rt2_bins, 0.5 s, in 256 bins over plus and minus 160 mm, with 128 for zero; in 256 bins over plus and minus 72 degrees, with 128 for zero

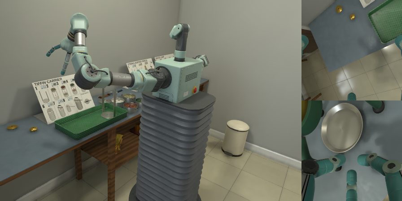R 496 -596 836, 56 -18 -81, -82 3 -58, 23, tips 0 -20 147, 17 10 146, -17 10 147. L 423 498 1262, 47 14 -87, 3 -99 -14, 142, tips 0 82 147, 71 -41 147, -71 -41 147. Base. Camera -631 1173 1564, 54 -75 -38, -79 -60 7

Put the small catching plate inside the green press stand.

0 121 129 136 128 128 128 177 128 118 128 138 133 128 119 133 128 128 128 128 128 128 128 0 128 128 128 128 128 128 128 128 128 128 128 128
